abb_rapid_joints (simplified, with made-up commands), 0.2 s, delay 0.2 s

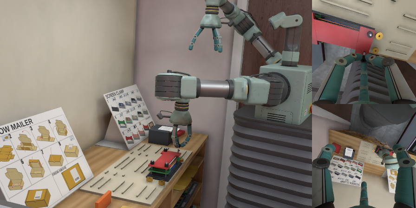R joints 132 9 -81 78 -107 144 113, 381 2 512, 0 0 -100, 0 100 0, 142, tips 0 -82 147, 71 41 147, -71 41 147. L joints 93 48 -103 127 -124 97 17, 393 207 108, 0 0 -100, 84 -53 0, 10, tips 0 12 147, 12 -7 147, -12 -7 147. Torso joints 412. Base. Camera -282 1517 577, 51 -84 -20, -85 -53 6
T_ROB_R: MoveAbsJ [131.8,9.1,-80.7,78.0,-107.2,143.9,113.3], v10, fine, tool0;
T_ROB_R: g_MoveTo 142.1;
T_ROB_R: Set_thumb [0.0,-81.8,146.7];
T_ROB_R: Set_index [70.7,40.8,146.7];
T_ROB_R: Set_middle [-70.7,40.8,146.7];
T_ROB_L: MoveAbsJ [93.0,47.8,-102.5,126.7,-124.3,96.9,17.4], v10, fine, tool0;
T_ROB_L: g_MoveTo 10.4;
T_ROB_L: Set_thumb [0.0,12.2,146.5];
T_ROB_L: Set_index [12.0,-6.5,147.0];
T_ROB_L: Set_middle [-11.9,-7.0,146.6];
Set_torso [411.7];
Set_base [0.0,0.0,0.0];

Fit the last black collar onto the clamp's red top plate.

T_ROB_L: MoveAbsJ [92.7,47.5,-102.5,126.4,-124.5,96.8,17.8], v10, fine, tool0;
T_ROB_L: g_MoveTo 0.0;
T_ROB_L: Set_thumb [0.0,6.6,144.4];
T_ROB_L: Set_index [3.8,-2.3,142.7];
T_ROB_L: Set_middle [-5.2,-3.6,143.3];
Set_base [0.1,0.1,0.0];
